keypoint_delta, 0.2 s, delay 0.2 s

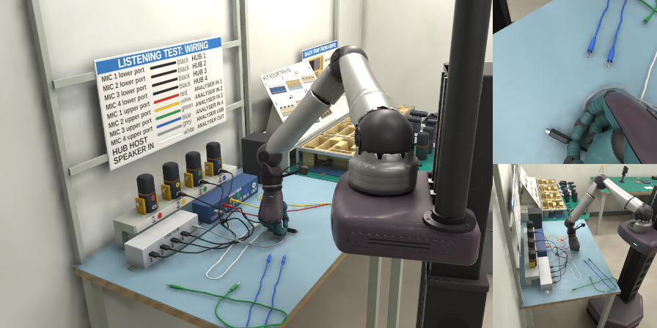R 86 724 1330, 29 91 29, -31 37 -87, 0, tips 18 36 107, 19 51 108, 7 43 68, -10 40 61, -21 40 55. Base. Camera 729, -2 35 94, 100 4 0

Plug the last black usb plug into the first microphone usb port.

R500472500t502518489i503486490m500500497r500501496l500501497
